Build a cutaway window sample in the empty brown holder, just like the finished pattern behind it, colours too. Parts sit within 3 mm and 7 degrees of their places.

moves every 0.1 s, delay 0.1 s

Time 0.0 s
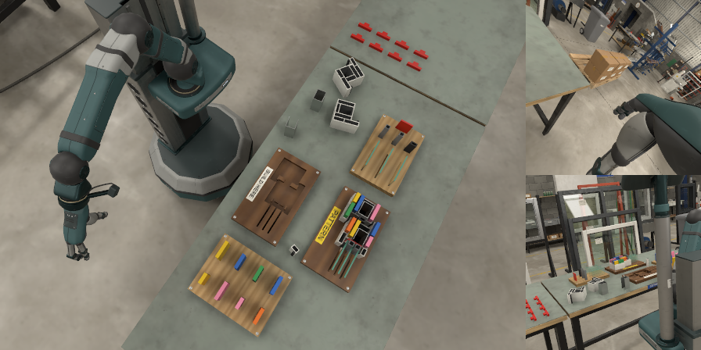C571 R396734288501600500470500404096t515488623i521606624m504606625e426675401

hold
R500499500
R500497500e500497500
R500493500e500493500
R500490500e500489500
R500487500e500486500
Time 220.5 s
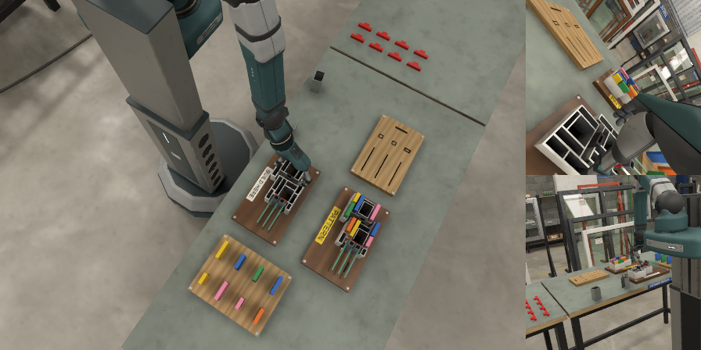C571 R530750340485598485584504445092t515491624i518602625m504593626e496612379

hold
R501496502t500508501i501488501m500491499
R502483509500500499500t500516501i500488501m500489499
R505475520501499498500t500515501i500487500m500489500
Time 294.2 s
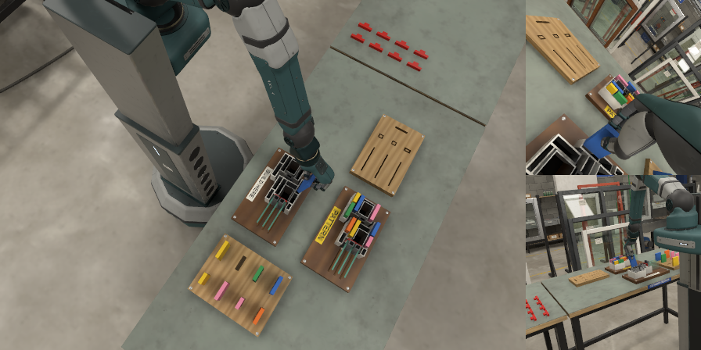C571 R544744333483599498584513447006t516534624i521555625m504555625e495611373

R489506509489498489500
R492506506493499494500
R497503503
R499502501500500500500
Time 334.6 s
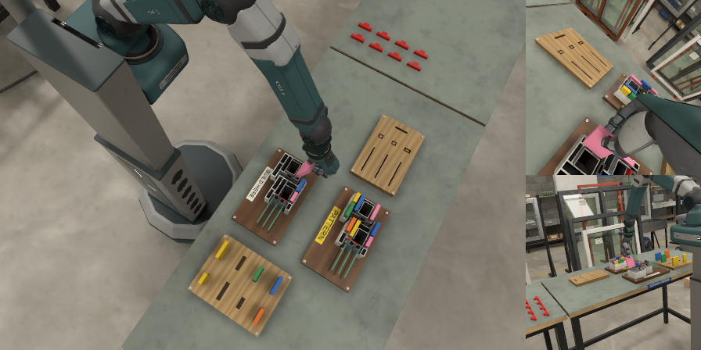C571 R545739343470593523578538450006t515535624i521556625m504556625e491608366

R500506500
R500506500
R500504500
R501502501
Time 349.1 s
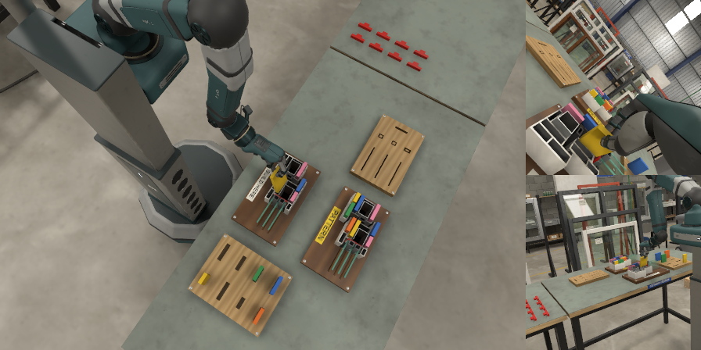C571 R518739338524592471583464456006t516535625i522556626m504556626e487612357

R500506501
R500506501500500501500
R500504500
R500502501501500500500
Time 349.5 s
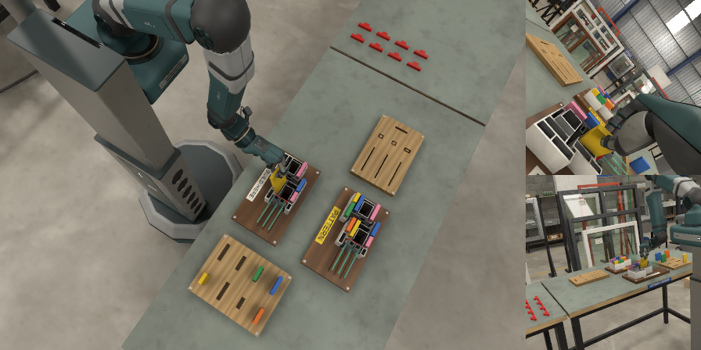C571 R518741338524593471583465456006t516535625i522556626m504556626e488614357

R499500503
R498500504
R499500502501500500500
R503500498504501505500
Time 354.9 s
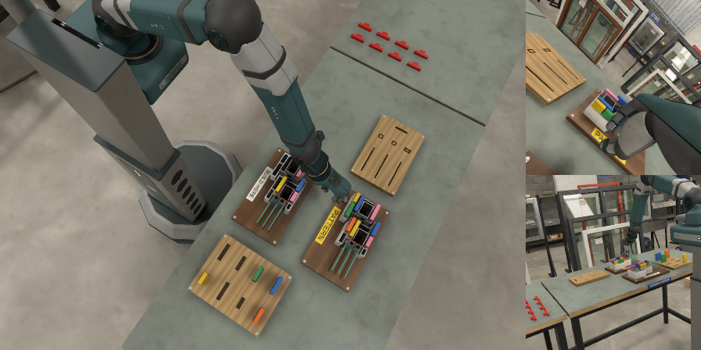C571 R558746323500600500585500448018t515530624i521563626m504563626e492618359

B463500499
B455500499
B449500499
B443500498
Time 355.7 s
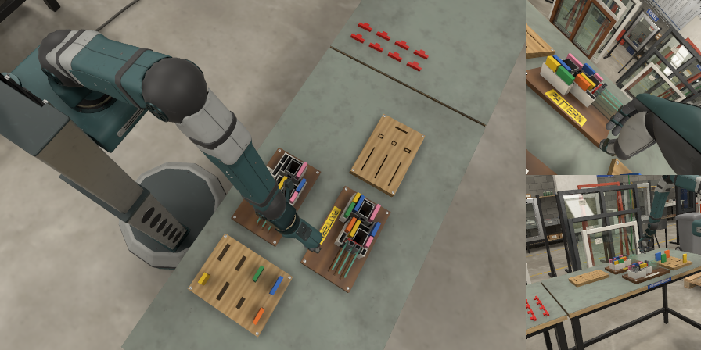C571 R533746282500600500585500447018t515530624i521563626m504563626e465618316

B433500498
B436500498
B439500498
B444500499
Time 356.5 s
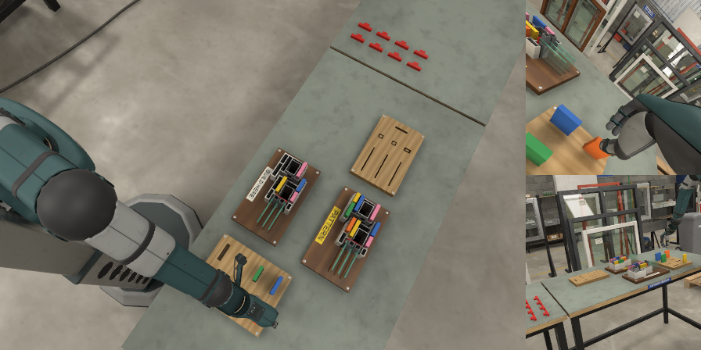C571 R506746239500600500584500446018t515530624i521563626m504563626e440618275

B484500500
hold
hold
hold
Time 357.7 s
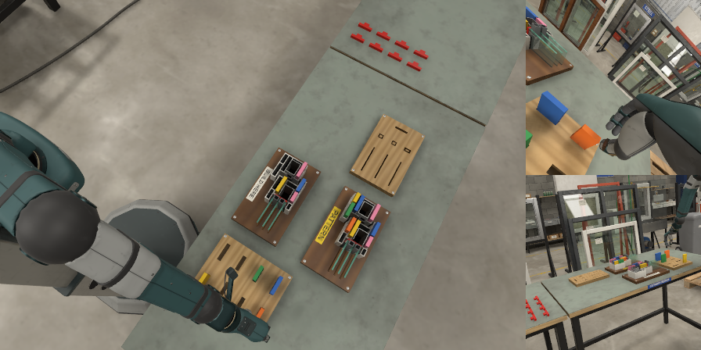C571 R503746234500600500584500446018t515530624i521563626m504563626e438618271

R508517511501499499500
R505515507
R502512503500499500500
R501510501
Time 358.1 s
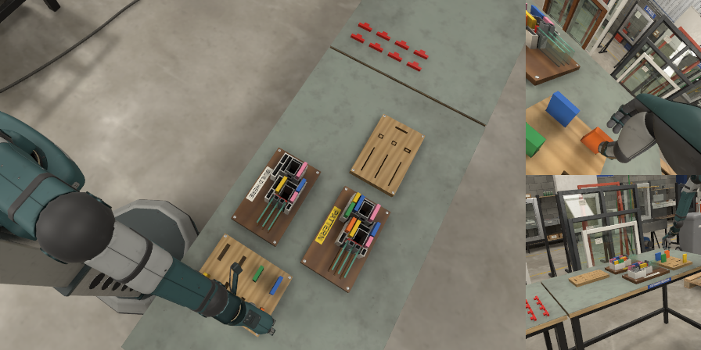C571 R506753238500600501585500448027t515526625i521568626m504568626e441624272

R500507501
hold
hold
hold
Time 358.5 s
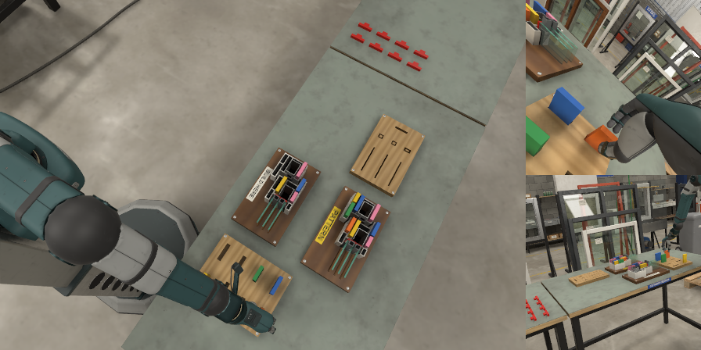C571 R506756239500600501586500448028t515526624i521568626m504568626e442626272

hold
hold
R501499500
hold
hold
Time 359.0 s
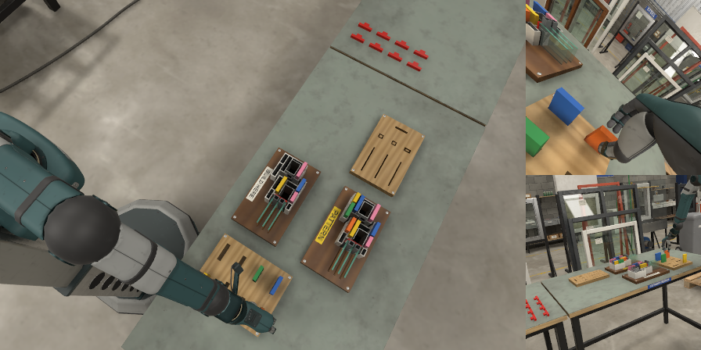C571 R506755239500600501586500448028t515526624i521568626m504568626e442626272

hold
Rt500506500i500494500m500494500
hold
Rt500506500i500494500m500494500
Rt500505500i500494500m500494500
Rt500505500i500494500m500494500
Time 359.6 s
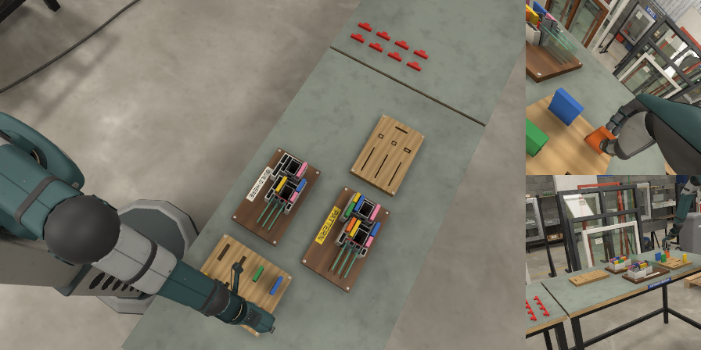C571 R507755239500600501586500448017t515531625i521563626m504563626e442626272

Rt500505500i500494500m500494500
Rt500505500i500494500m500494500
Rt500503499i500497499m500498499
Rt501508497i500495498m500498498
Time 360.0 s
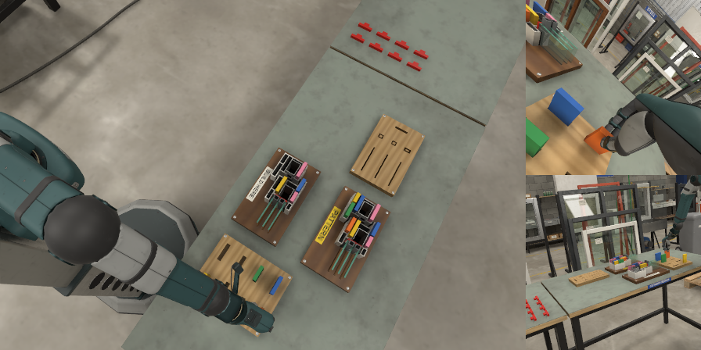C571 R507755239500600501586500448008t515534625i521557626m504557626e442626272

Rt501514495i500493496m500497497
R500497500t501515495i499492497m500496498
R500490500i499491497m500495498
R500482500
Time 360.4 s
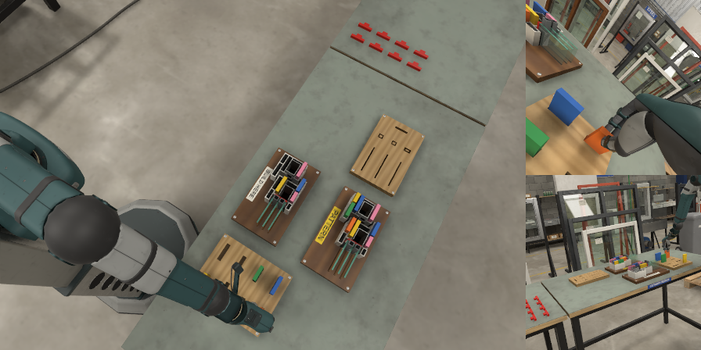C571 R507755239500600501586500448006t515536624i521557625m504557625e442626272

R499476500
R499470500
R500463500
R493462503499500499500
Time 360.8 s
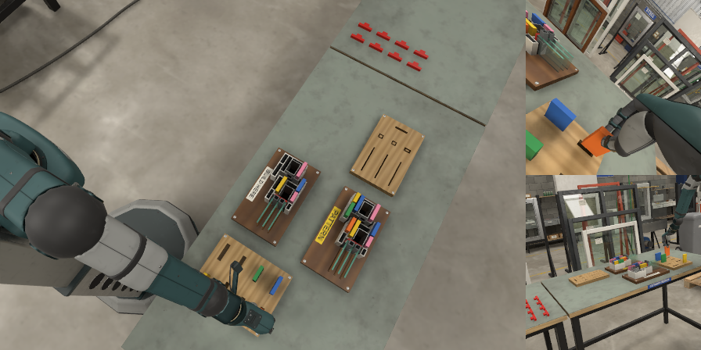C571 R506743238500600501586500448006t515536624i521556626m504557625e438614275

R479468507497500497500
R467479510495499495500
R459490513493499494500
R455498514493499493500
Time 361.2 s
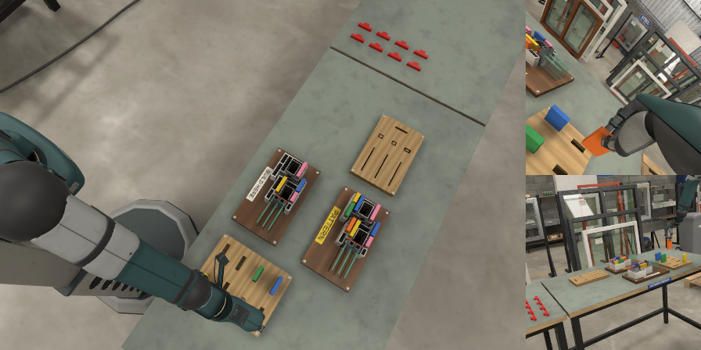C571 R498731241505600496586493449006t515536624i521556626m504557625e432604277

R454500514492500493500
R454500514492500493500
R454500514492500494500
R454500514492501494500
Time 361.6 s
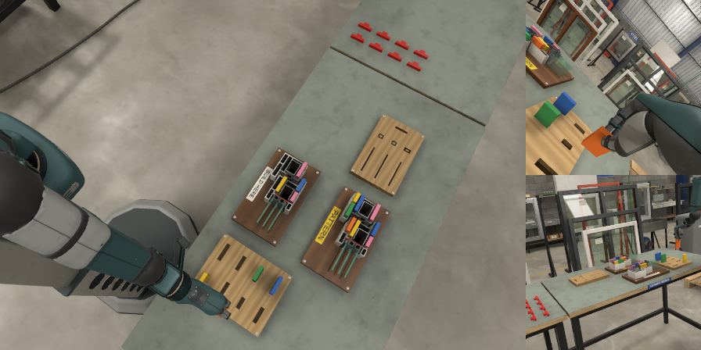C571 R479730247516597484585478451006t515536624i521556626m504557625e427599277

R454500514492501493500
R464501511493501495500
R483501504
hold
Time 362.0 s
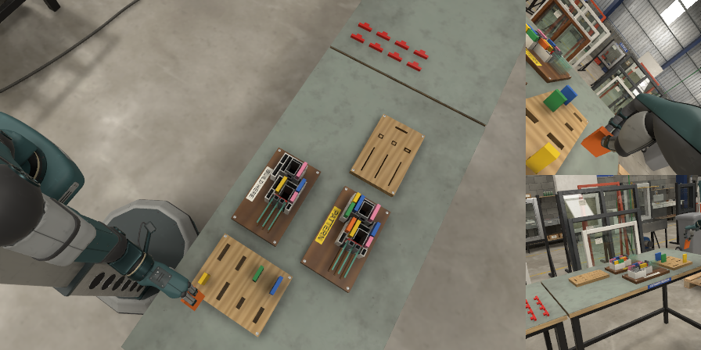C571 R461729253525593473581465454006t515536624i521556626m504557625e427601274

R500501500
hold
B502500500
B509500500
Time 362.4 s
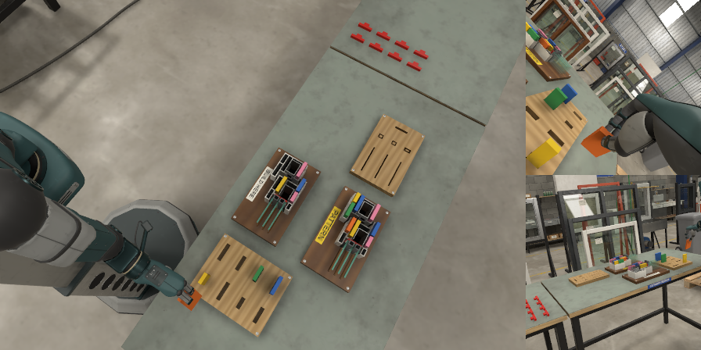C571 R460729253525593472581465454006t515536624i521556626m504557625e427602273

B519500500
B528500500
B537500501
B545500501
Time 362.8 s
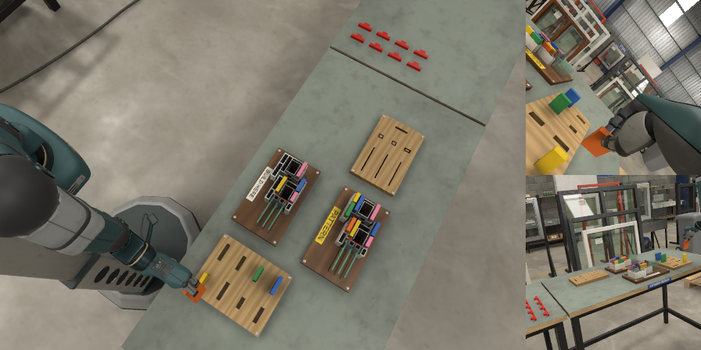C571 R464729259525593473581465454006t515536624i521556626m504557625e431602280

B553500500
B558500500
B563500501
B566500501
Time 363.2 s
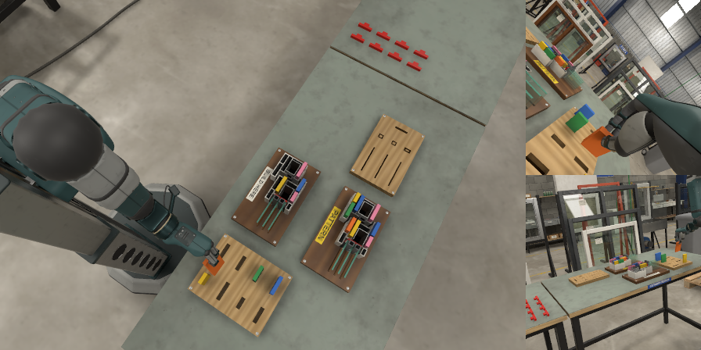C571 R476729278525593472581465454006t515536624i521556626m504557625e443602299

B567500500
B567500500
B566500501
B563500501
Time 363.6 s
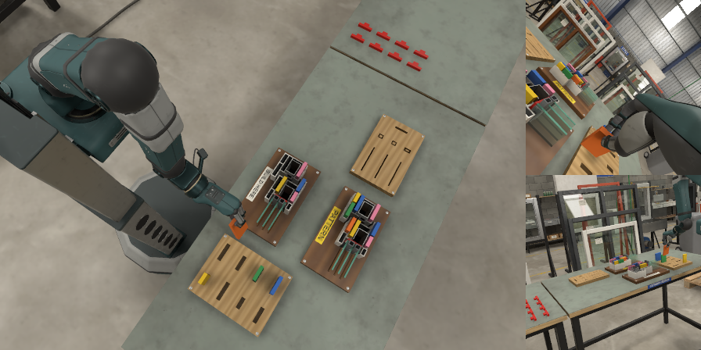C571 R492729303525593472582465454006t515536624i521556626m504557625e459602323

B559500500
B554500500
B547500500
B539500500
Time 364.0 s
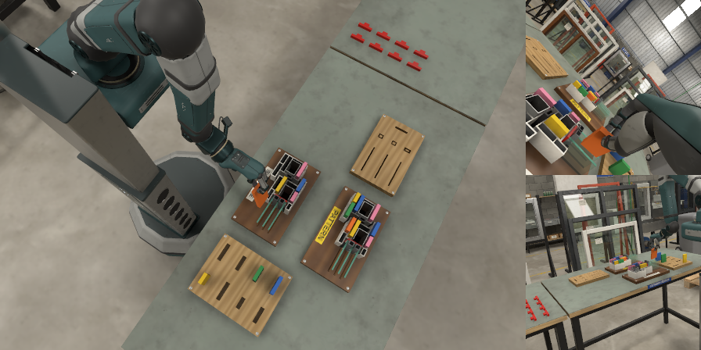C571 R506729325525593472582465454006t515536624i521556626m504557625e473602346

B530500500
B521500500
B511500500
hold
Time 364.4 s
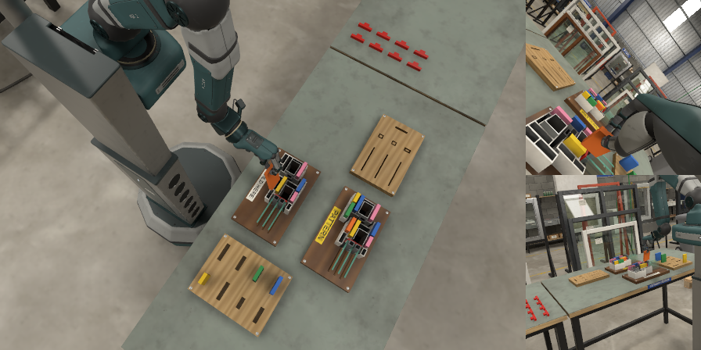C571 R514729337525593472582465454006t515536624i521556626m504557625e481602357

hold
hold
hold
hold
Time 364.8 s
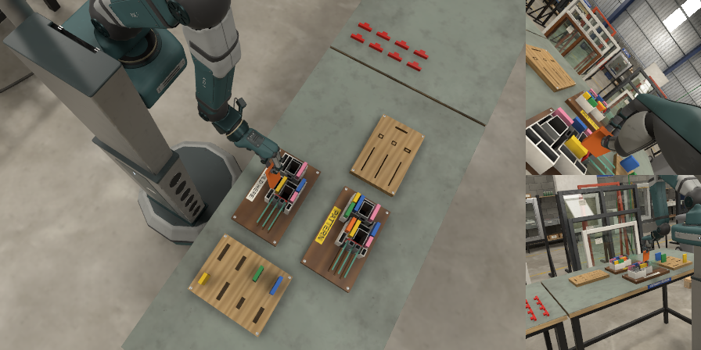C571 R514729338525593473582465454006t515536624i521556626m504557625e481602358

hold
hold
R502502506500499499500
R504505512500498497500
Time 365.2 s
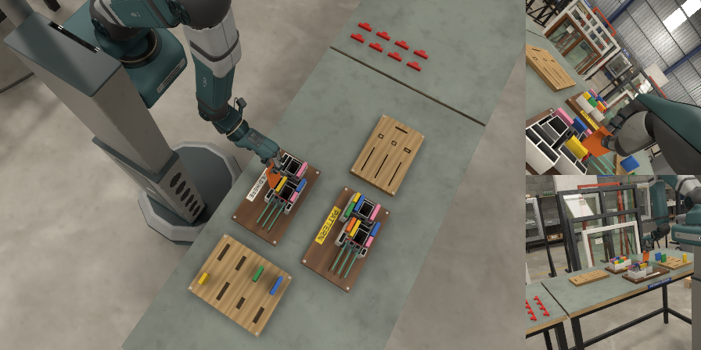C571 R514729338525593473582465454006t515536624i521556626m504557625e481602358

R504510509500498498500
R502515504
R500519501
R499521501
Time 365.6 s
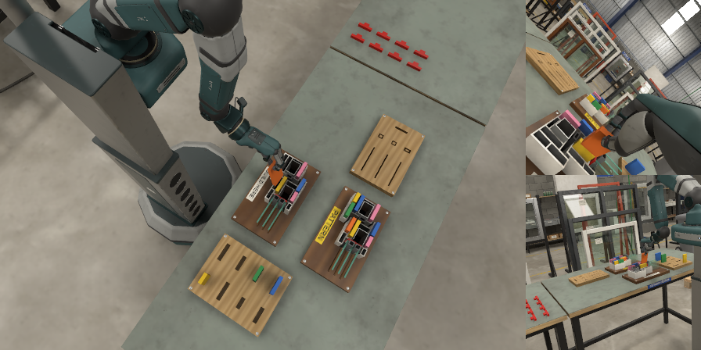C571 R515733341528592473582463456006t515536624i521556626m504557625e486608358

R500513501
R500504500i499490496
R500500500
hold
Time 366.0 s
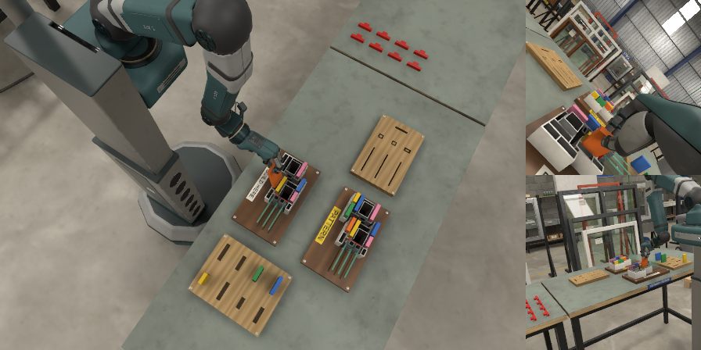C571 R515739341528592473582463456006t515536624i521556626m504557625e489614356

hold
R500503500
R500506500499500499500
R500506500
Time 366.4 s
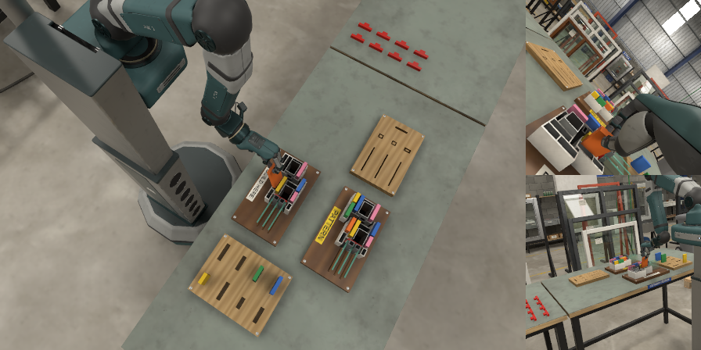C571 R515740341528592473582463456006t515535624i520556626m504557625e489615356

R500504500
R499502501
R498501503501500500500
R498500504
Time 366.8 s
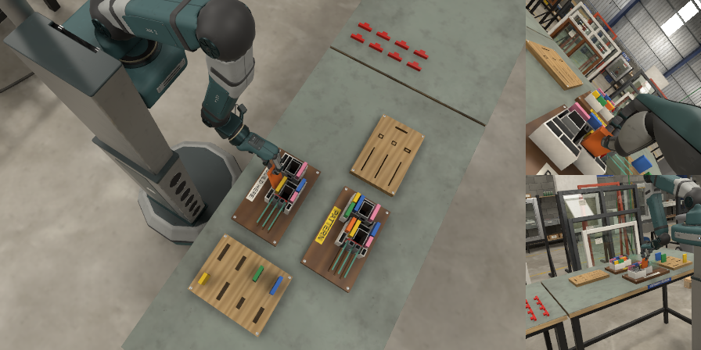C571 R515742341529592472581462457006t515535624i520556626m504556625e490617355

R499500502501500500500
R503500498504501505500
R508500494508501510500
R510499492510502512500
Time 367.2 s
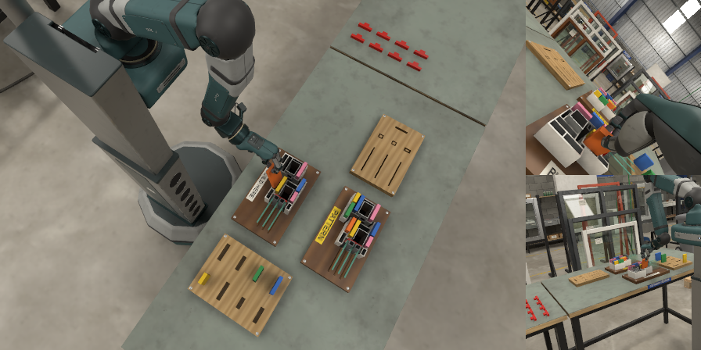C571 R515742342526593475582465455006t515535624i520556625m504556625e489615356

R511499491510502513500
R512501491510501513500
R512502491509501513500
R507501494506501508500
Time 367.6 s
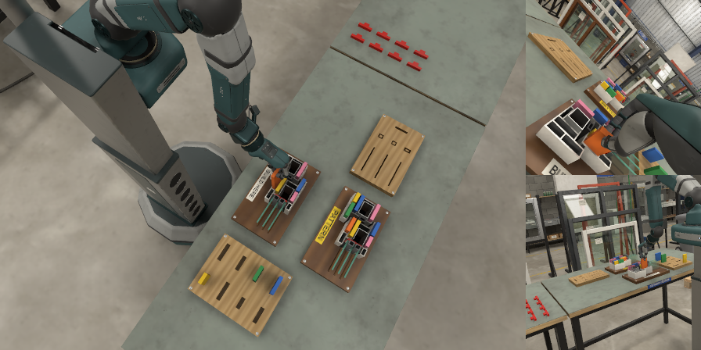C571 R519743339508599490586488450006t515535624i520556625m504556625e484606358

hold
hold
hold
R500503499
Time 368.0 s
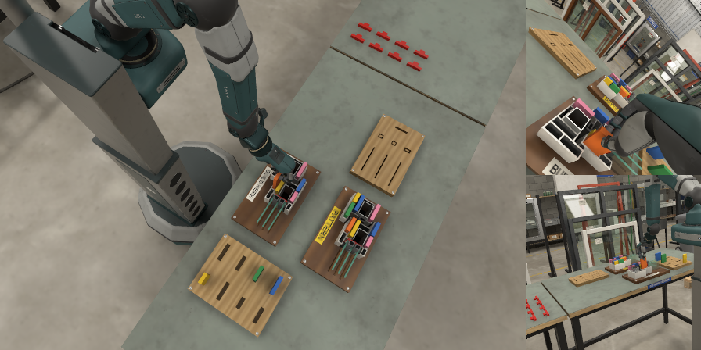C571 R521743337501600495586497448006t515535624i520556625m504556625e483604359

R499505498
R499506497499500501500
R499507497
R499510498
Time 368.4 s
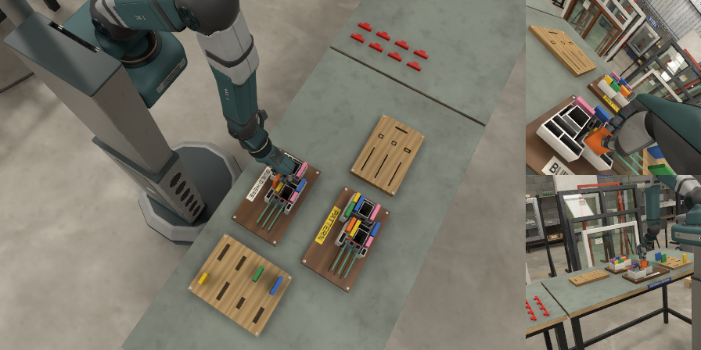C571 R521745336500600494586497449006t515535624i520556625m504556625e484605358

R499513499
R499512499
R499509500
R500505500
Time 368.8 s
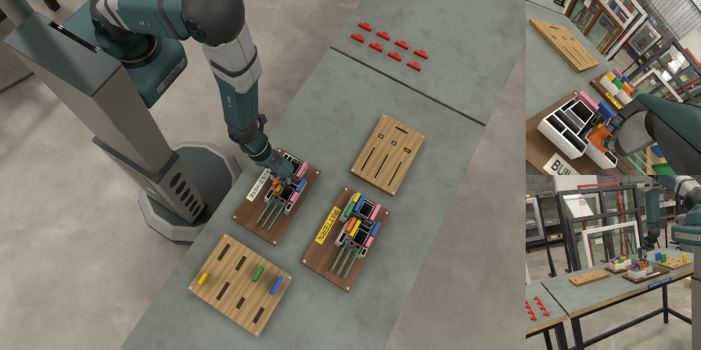C571 R520750336500600494586497448006t515535624i520556625m504557626e486610356

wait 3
Rt500507498i500495498m500498499
Rt500501500i500499500m500499500
Rt500498500i500502500m500502500
Rt500496500i500504500m500504500
Rt500495499i500506499m500507499
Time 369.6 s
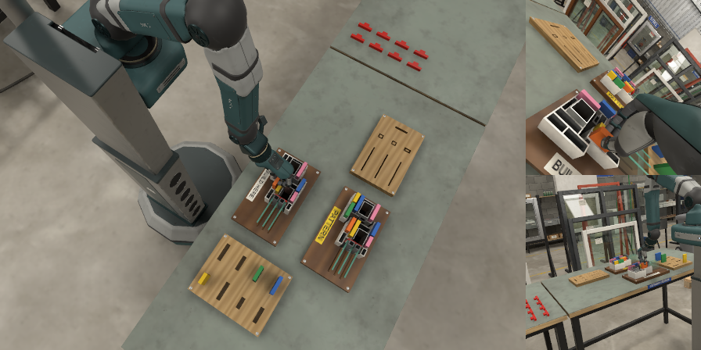C571 R520751336500600494586497448009t515534625i520557626m504557626e487611356

Rm500505500
Rt500499500
Ri501501500
R499496500
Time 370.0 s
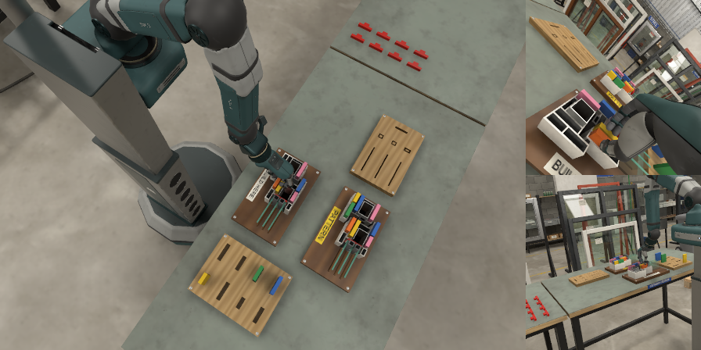C571 R520751336500600494586497448019t515529624i520563625m504563626e487611355

R500488500
R506484498500500500500
R517487493501500500500
R530493487
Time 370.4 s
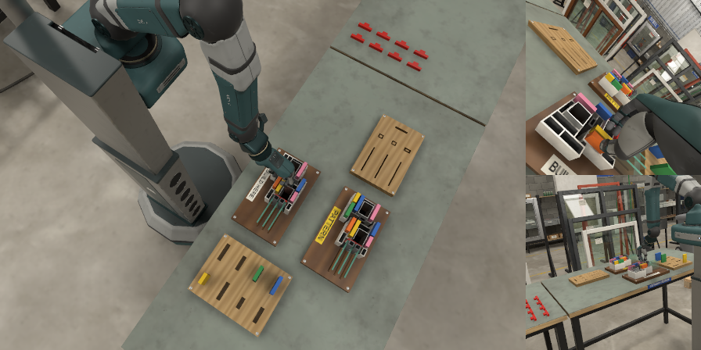C571 R522746335500600494586497449018t515530624i521563625m504564626e485607357

R540498483502500500500
R546501481502501500500
R547502480502501500500
R547501480502501500500
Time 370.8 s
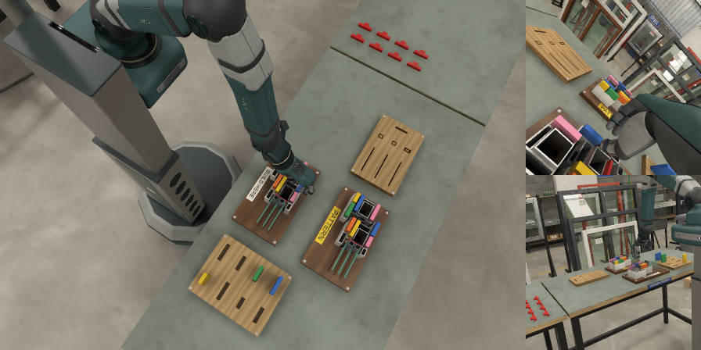C571 R537745328500600497585499448018t515530624i521563625m504564626e487610358

R547501480502501499500
R537500485
R517500493
hold
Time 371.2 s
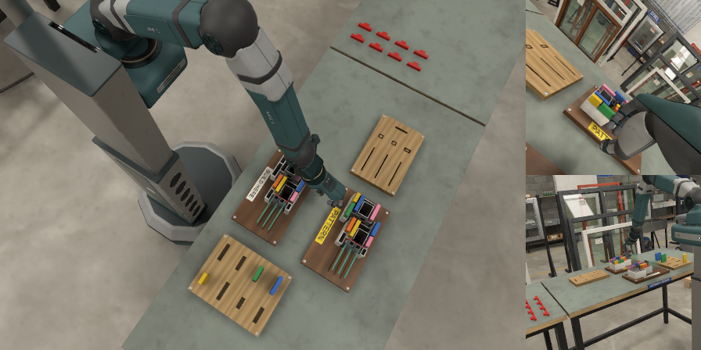C571 R556746320499600500585500447018t515530624i521563625m504564626e491618357

hold
R500499501500500500500
hold
R500500500
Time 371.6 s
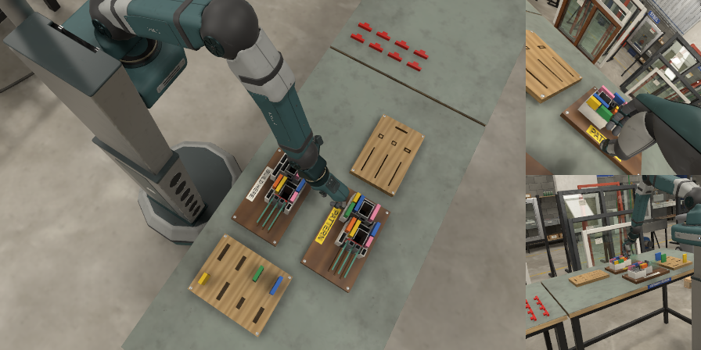C571 R557746320500600500585500447018t515530624i521563625m504564626e492618357

B497500500
B489500500
B477500501
B466500501
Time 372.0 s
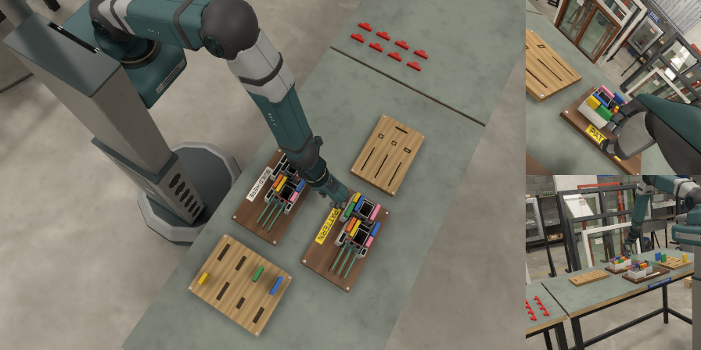C571 R556746319500600500585500447018t515530624i521563625m504564626e491618355

B455500501
B447500502
B441500502
B438500502
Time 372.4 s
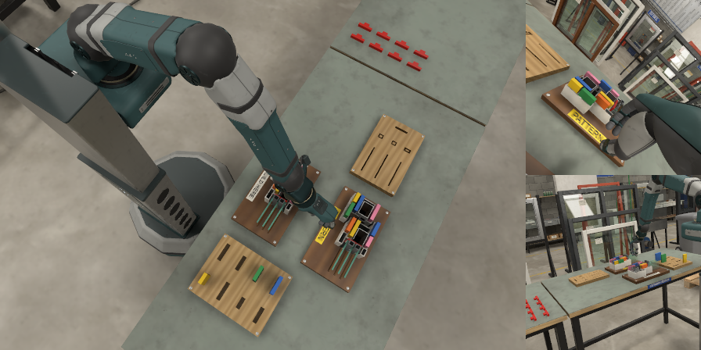C571 R545746300500600500585500447018t515530624i521563625m504564626e477618334

B436500502
B437500503
B440500503
B447500502
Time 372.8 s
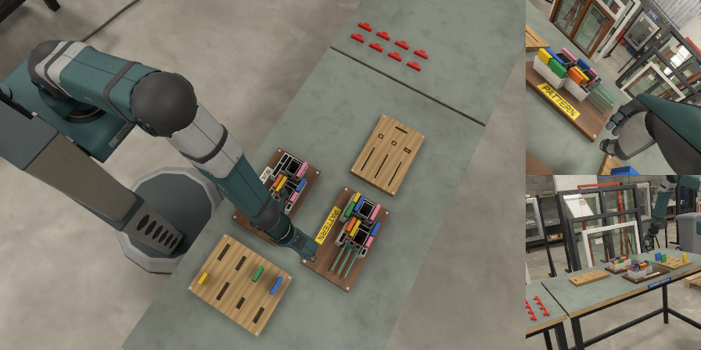C571 R532746280500600500585500448018t515530624i521563625m504564626e466618316

B455500501
B464500501
B475500501
B488500500
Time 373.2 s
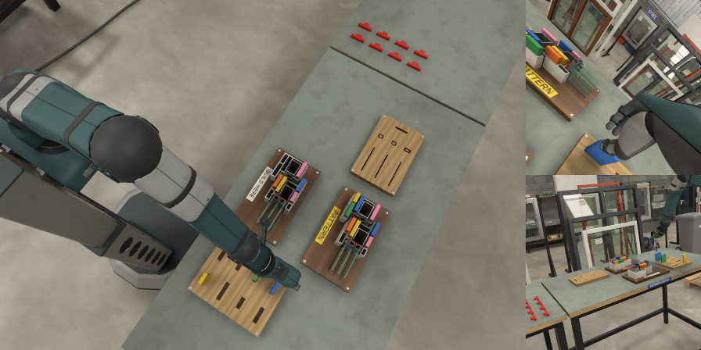C571 R522746263500600500586500448018t515530624i521563625m504564626e456618299

hold
hold
hold
hold
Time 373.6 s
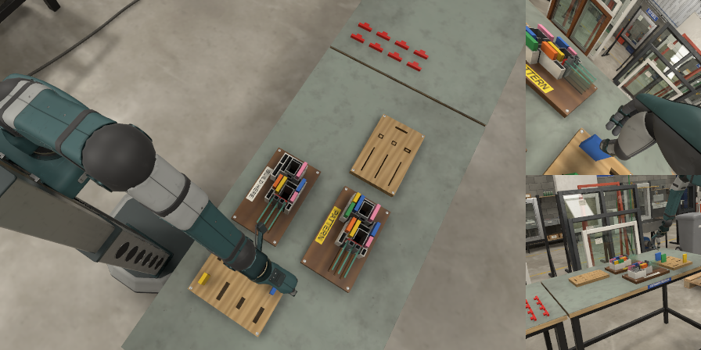C571 R520746261500600500586500448018t515530624i521563625m504564626e454618297

R497511495499500500500t500495500i500505501m500505500
R495523493499500501500
R497523494499500501500
R499517497i500502500
